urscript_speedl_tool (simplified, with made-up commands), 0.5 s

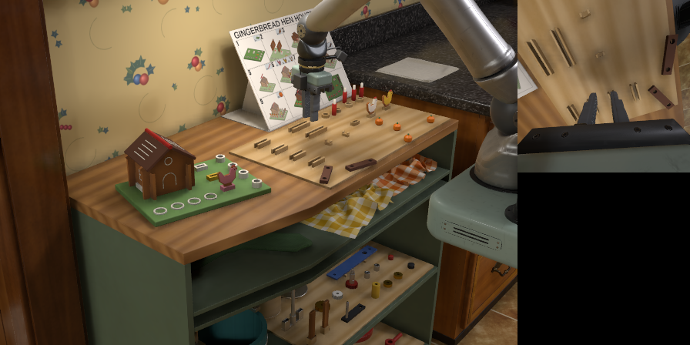R 129 640 1706, 0 100 0, 54 0 -84, 22. Base. Camera 748, 0 43 90, 100 1 0

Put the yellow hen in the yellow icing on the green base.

speedl(in_tool([0.228, -0.073, -0.005, 0.00, 0.00, -0.17]), a=5)
rq_move(204)
set_base([0.000, -0.001, 0.000])
